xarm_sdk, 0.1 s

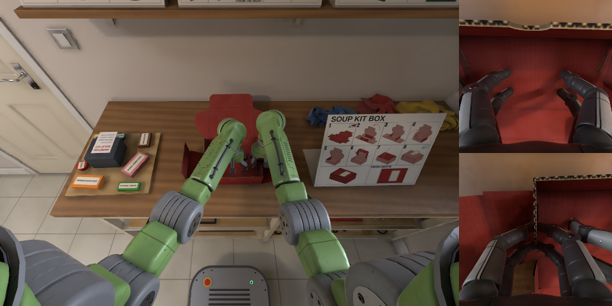R 541 -129 39, 0 1 -100, -1 100 1, 0, tips 18 -6 146, 18 7 146, -18 5 145, -18 -5 145. L 540 -9 18, 7 -1 -100, -2 100 -1, 79, tips 18 47 147, 18 -48 146, -18 -47 147, -18 48 147. Base. Head 0 55. Camera 100 1 752, 57 0 -82, 0 -100 0
right.set_servo_cartesian([541.0, -129.4, 39.0, 179.4, -0.1, -179.4])
right.set_gripper_position(0)
right.move_thumb(18.2, -6.0, 146.0)
right.move_index(18.4, 7.0, 145.7)
right.move_middle(-18.4, 5.1, 145.2)
right.move_ring(-18.4, -5.2, 145.2)
left.set_servo_cartesian([539.6, -8.6, 18.4, -179.5, 3.8, -178.9])
left.set_gripper_position(533)
left.move_thumb(18.4, 47.3, 146.8)
left.move_index(18.4, -47.8, 146.5)
left.move_middle(-18.4, -47.2, 146.7)
left.move_ring(-18.4, 47.5, 146.6)
base.move(0.0, 0.0, 0.0)
head.move(0.0, 55.0)

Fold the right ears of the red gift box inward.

right.set_servo_cartesian([544.5, -129.6, 25.1, 179.4, 0.2, -179.4])
right.move_thumb(18.0, 9.5, 138.2)
right.move_index(18.4, -14.7, 134.1)
right.move_middle(-18.4, -14.6, 134.5)
right.move_ring(-18.4, 14.4, 134.5)
left.set_servo_cartesian([537.0, -8.1, 2.8, -179.4, 4.0, -178.5])
left.set_gripper_position(598)
left.move_thumb(19.4, 47.2, 146.8)
left.move_index(18.4, -57.4, 146.7)
left.move_middle(-18.4, -47.6, 146.7)
left.move_ring(-18.4, 47.9, 146.6)
base.move(-0.2, 0.2, 0.0)
